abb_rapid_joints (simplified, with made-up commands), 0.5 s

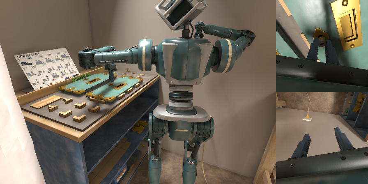R joints 107 41 -80 117 -69 103 -102, 359 -138 228, 0 0 -100, 0 100 0, 60. L joints 89 124 -88 133 -89 91 -46, 191 469 85, -1 0 -100, -82 -57 1, 18. Torso joints 373. Base. Camera -906 136 461, 91 12 -39, 12 -99 -1
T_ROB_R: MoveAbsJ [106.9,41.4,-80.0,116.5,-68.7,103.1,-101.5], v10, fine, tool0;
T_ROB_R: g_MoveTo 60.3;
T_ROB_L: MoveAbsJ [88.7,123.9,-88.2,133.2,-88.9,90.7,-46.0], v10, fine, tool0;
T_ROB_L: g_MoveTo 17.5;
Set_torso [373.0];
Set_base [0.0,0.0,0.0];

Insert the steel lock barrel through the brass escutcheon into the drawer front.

T_ROB_L: MoveAbsJ [88.6,124.1,-88.3,133.0,-88.9,90.5,-46.4], v10, fine, tool0;
T_ROB_L: g_MoveTo 0.0;
Set_base [-0.1,0.1,0.0];
